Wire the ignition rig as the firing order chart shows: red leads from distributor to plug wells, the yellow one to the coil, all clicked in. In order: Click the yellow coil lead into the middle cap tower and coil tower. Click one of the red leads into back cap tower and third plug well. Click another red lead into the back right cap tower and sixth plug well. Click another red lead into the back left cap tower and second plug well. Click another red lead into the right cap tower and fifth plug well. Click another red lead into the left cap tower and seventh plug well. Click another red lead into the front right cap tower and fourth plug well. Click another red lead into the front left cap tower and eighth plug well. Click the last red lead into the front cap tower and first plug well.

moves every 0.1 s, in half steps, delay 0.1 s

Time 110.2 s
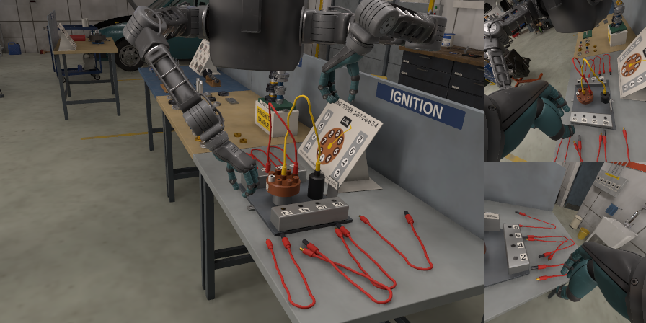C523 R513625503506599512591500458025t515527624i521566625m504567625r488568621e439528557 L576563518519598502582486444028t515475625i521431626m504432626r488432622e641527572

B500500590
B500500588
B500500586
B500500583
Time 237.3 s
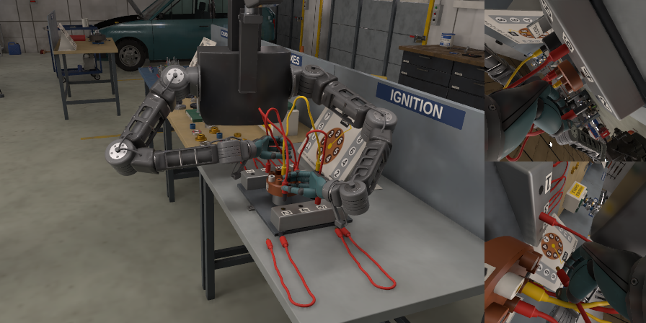C523 R542629579599515494507490599032t515523625i521569625m504569625r488570622e405631567 L537638530402508519481494402008t516464623i522440625m504440625r488444622e615602572

R478506505527504500500
R481504506527504500500t500501500
R482504508527504500500t500503499
R482504508527504500500
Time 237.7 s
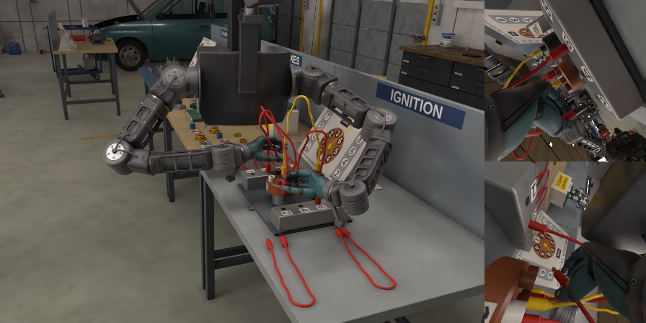C523 R538631580599516494510472595032t515522625i521569625m504569625r488570622e401633573 L537638530402508519481494402008t516464623i522440625m504440625r488444622e615602572

R485504505521502499500
hold
hold
hold
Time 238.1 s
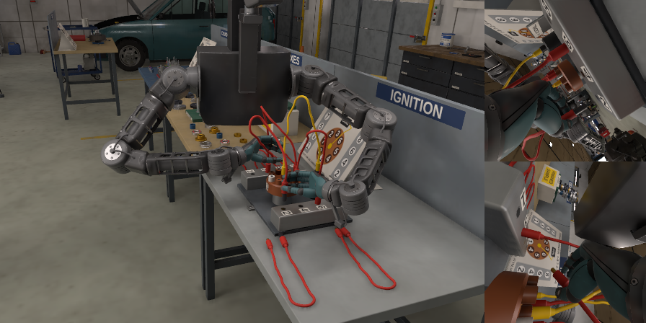C523 R536631580599516495511463592031t515524624i521569625m504569625r488570622e399634576 L537638530402508519481494402008t516464623i522440625m504440625r488444622e615602572

hold
hold
hold
hold
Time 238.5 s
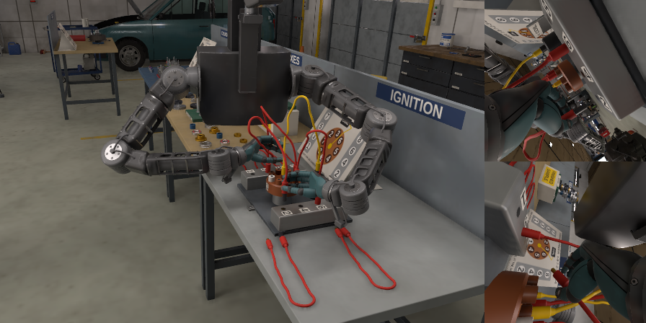C523 R536631580599516495511463592031t515524624i521569625m504569625r488570622e399634576 L537638530402508519481494402008t516464623i522440625m504440625r488444622e615602572

hold
hold
hold
hold
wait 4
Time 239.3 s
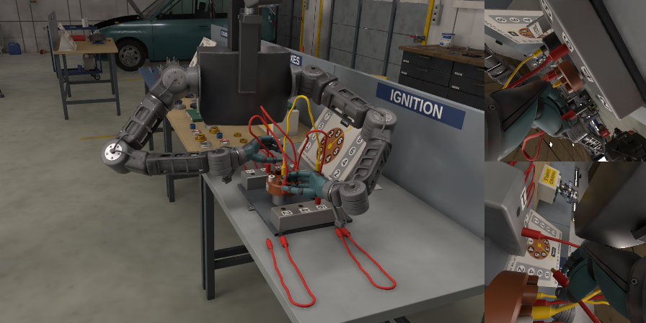C523 R536631580599516495511463592031t515524624i521569625m504569625r488570622e399634576 L537638530402508519481494402008t516464623i522440625m504440625r488444622e615602572

hold
hold
hold
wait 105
R495498497 L497496499
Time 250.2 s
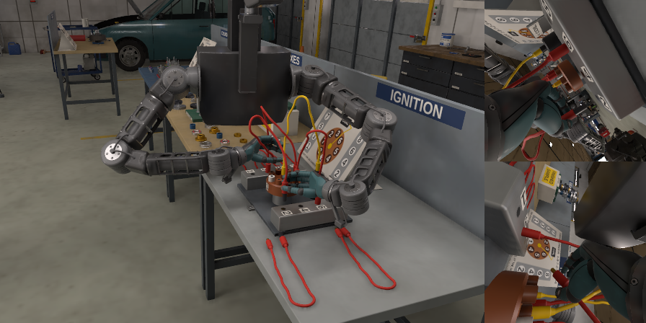C523 R536631580599516495511463592031t515524624i521569625m504569625r488570622e399634576 L537638530402508519481494402008t515464623i522440625m504440625r488444622e615602572

R490496495498500501500 L497492497
R480494490496498501500 L494484496502500499500
R471490482496498499500 L493478492
R462488474495498497500 L491468490
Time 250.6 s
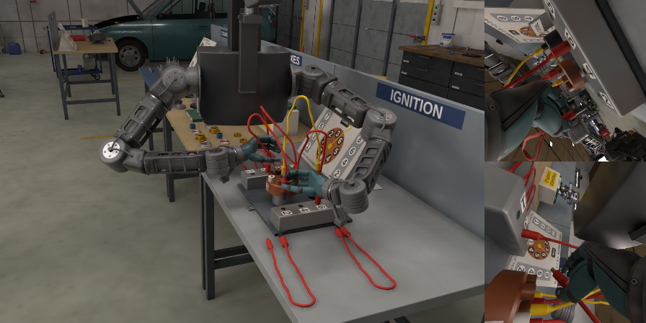C523 R531630578599516495510465593031t515524624i521569625m504569625r488570622e396632576 L536634529402509519481495402008t515464623i522440625m504440625r488444622e615602571

R458486469493498498500 L487462487
R456486462491496499500 L486456488
R455486452491496499500 L485452486501498497500
R457490440489496497500 L484448484
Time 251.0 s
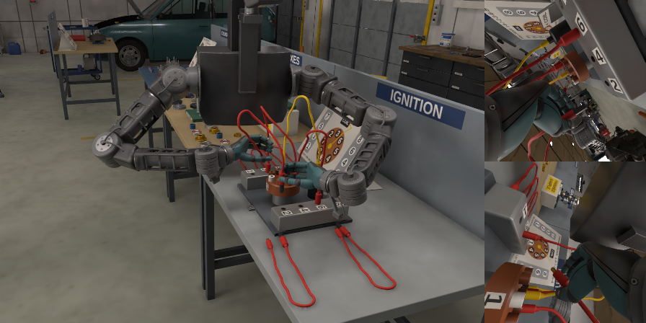C523 R522627570599515497508471595031t515524624i521569625m504569625r488570622e391627577 L533625526402510518481496402008t515464623i522440625m504440625r488444622e614599570

R463490432489496497500 L485444486
R470494421489494497500 L485440486502500499500
R476498413489494497500 L486434488
R484502406489496497500 L486434490502500499500e494468489
